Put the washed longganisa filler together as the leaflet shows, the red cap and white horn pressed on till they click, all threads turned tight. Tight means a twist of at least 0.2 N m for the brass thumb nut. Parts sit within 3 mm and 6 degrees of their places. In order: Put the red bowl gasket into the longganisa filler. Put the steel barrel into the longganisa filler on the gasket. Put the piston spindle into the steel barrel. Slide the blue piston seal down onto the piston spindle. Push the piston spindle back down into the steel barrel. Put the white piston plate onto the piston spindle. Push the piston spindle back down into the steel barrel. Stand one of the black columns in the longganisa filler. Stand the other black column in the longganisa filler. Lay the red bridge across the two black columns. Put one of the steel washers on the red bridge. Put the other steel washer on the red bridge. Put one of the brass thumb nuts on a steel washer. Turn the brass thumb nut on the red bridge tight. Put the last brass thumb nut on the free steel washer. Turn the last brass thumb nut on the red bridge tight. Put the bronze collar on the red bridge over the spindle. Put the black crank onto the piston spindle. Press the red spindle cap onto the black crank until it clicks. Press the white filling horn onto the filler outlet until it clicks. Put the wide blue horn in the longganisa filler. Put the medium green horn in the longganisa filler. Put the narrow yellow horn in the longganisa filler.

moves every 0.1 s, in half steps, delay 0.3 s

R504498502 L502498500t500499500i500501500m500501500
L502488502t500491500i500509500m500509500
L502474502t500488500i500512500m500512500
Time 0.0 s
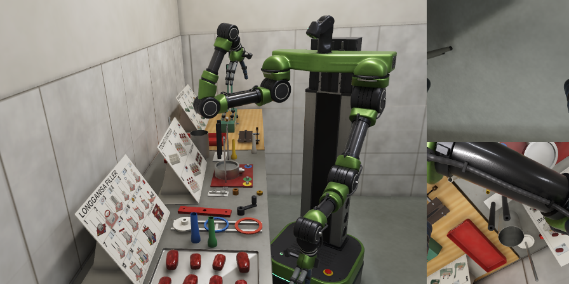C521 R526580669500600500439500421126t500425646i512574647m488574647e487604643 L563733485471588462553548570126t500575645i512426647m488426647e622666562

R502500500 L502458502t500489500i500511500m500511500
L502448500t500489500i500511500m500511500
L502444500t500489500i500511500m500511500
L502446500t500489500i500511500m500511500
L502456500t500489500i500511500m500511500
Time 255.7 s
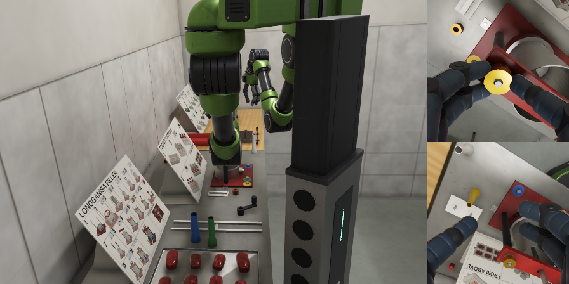C521 R542610677500600500548500412039t500471645i512528647m488528647e563613599 L505633613500600499463501593016t500519643i512485646m488488646e505612519

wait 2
Lt500485494i500517493m500514494
Lt500495498i500506498m500505498
Lt500501500i500499500m500499500
Lt500502500i500498500m500498500
Lt500503500i500498500m500498500
Li500499500
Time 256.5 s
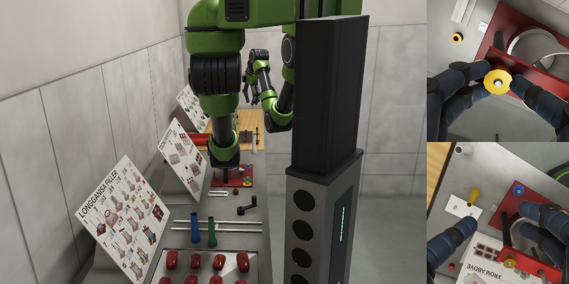C521 R542610677500600500548500412039t500471645i512528647m488528647e563613599 L505633613500600499476501597016t500519643i512484646m488487646e504613518

L498498498t500501500
Lt500498500m500500499
L498498498500494500500t500497500i500500499
L498498496500464500500
L498498496500428500500i500501499
L500498496500400500500
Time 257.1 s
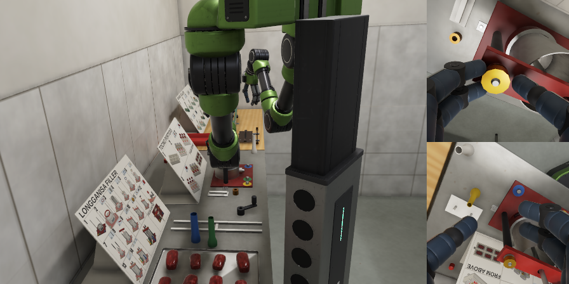C521 R542610677500600500547500412039t500471645i512528647m488528647e563613599 L505633614500600500476500597023t500522643i512480647m488483646e504613518

L500498496500388500500m500502499
L502498498500382502500m500503499
L500498498500380502500t500499500
L500498498500380502500m500502500
L498496496500386502500t500505502i500502501m500501501
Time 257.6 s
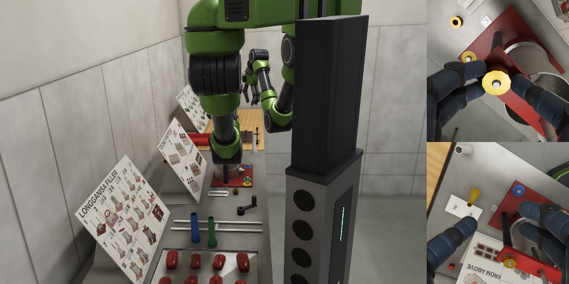C521 R542610677500600500548500412039t500471645i512528647m488528647e563613599 L505633613501600499431501572021t500520643i512481646m488482646e508609522

L498496496500416502500i500503501m500498501
hold
L500498496i500499500m500499500
Lt500491498i500506498m500508498
Lt500481493i500514495m500515495
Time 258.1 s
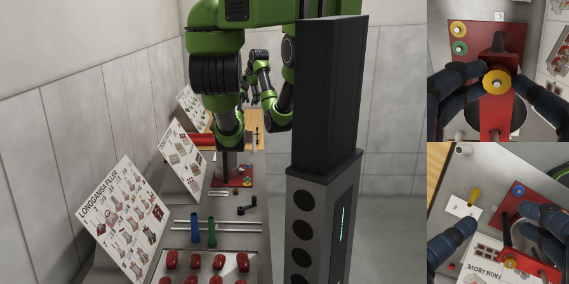C521 R542610677500600500547500412039t500471645i512528647m488528647e563613599 L505633613501600500400501507024t500524645i512482647m488482646e510602530

Lt500475489i500520492m500520492
hold
L500496498502506500500t500479491i500519492m500519492
L500496498502536500500
L500498498502572500500
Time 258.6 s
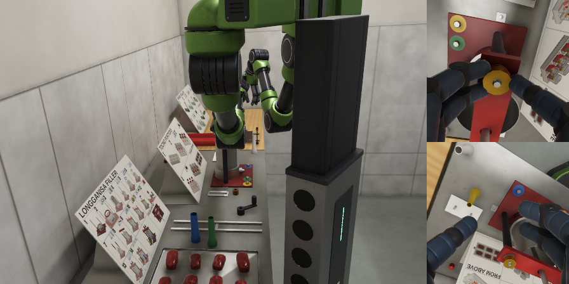C521 R542610677500600500548500412039t500471645i512528647m488528647e563613599 L505633613500600500400500503015t500518643i512485646m488486646e510602530

L500498498500600500500
L500498498500614500500
L500498498502618502500
L500498498502618500500
L500498498502620500500
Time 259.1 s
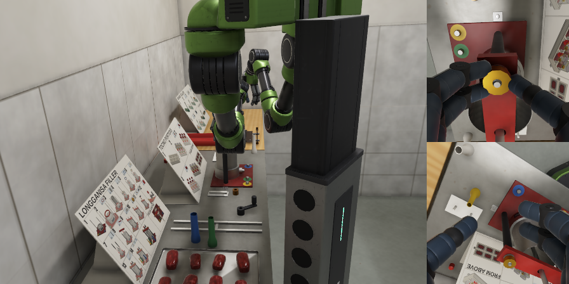C521 R542610677500600500548500412039t500471645i512528647m488528647e563613599 L505633613501600499408501539015t500518643i512485646m488487645e509607525

L500498500502614500500
L500496500504584500500
hold
hold
hold
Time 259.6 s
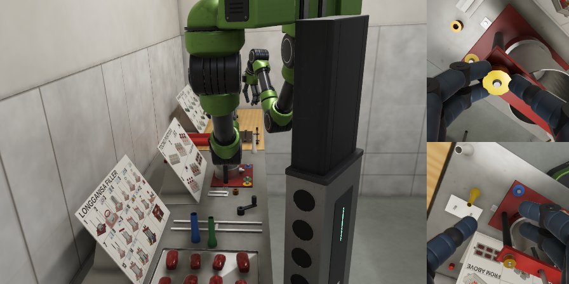C521 R542610677500600500548500412039t500471645i512528647m488528647e563613599 L505633613500600498463502593015t500517643i512485646m488486645e505612518

hold
hold
Lt500485494i500515494m500514494
Lt500495498i500505498m500505498
Lt500501500i500499500m500499500
Lt500502500i500498500m500498500
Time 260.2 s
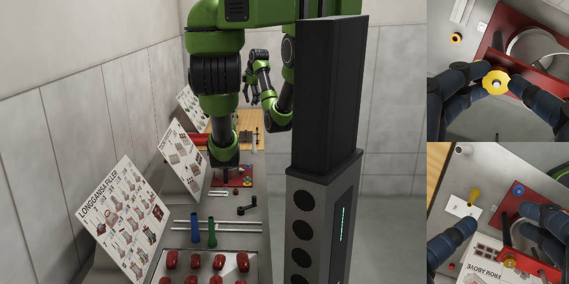C521 R542610677500600500548500412039t500471645i512528647m488528647e563613599 L505633613500600500477500597016t500518643i512484646m488485646e504613518

L500498498t500503500i500498500m500498500
Lt500503500i500498500m500498500
Lt500502500
Lt500499500
L500500496500494500500i500500499m500499499
L500500496500464500500m500500499
L500498496500430500500
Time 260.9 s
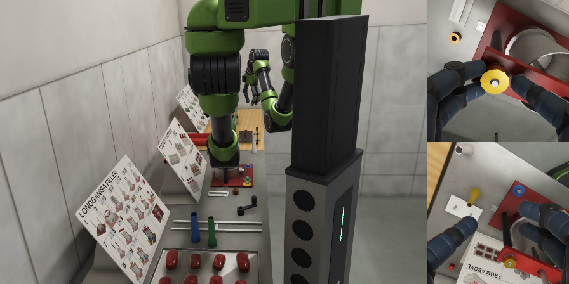C521 R542610677500600500547500412039t500471645i512528647m488528647e563613599 L505633614500600500476500597023t500521643i512480647m488481646e504613518

L500498496500400500500
L500498496500386500500
L500498496500382502500
L500498496500380502500
L500496496500380502500
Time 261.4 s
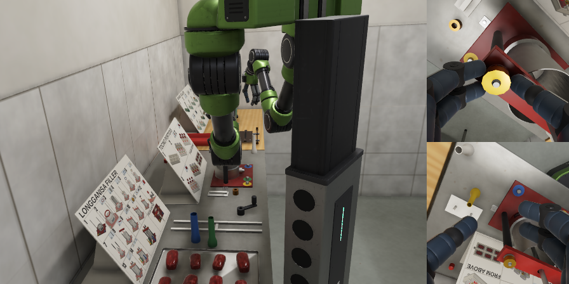C521 R542610677500600500547500412039t500471645i512528647m488528647e563613599 L505633613501600500443501582022t500520644i512480646m488481645e506612519

L498496496500386502500t500504502i500502501m500501501
L498496496500416502500i500503501m500502501
hold
Li500504500m500504500
Li500505500m500501500
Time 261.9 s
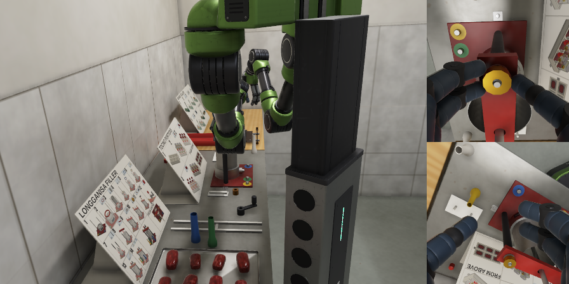C521 R542610677500600500548500412039t500471645i512528647m488528647e563613599 L505633613501600500401501517024t500522645i512481646m488482646e510605527

L500498498500498500500i500502500m500499500
Lt500493498i500504498m500504498
Lt500484495i500511496m500512496
Lt500476490i500518492m500518493
Lt500480491
